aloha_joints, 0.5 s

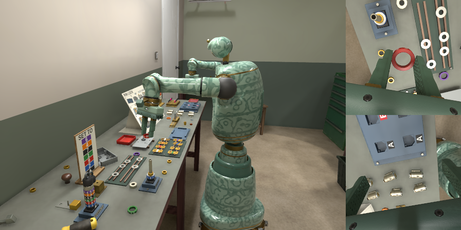R joints 132 82 -111 119 -122 118 -99, 399 -399 198, 0 0 -100, -100 -10 -1, 110. L joints 66 106 -54 95 121 -103 93, 345 651 199, 8 18 -98, 93 -37 1, 33. Torso joints 265. Base. Camera -25 1456 558, 29 -91 -30, -95 -31 0
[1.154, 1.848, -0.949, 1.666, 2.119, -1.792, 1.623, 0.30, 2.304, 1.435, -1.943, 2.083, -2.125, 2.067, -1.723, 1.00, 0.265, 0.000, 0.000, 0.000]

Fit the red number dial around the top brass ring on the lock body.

[1.154, 1.847, -0.949, 1.664, 2.119, -1.793, 1.622, 0.00, 2.304, 1.435, -1.942, 2.085, -2.126, 2.066, -1.721, 1.00, 0.265, 0.009, -0.020, 0.070]
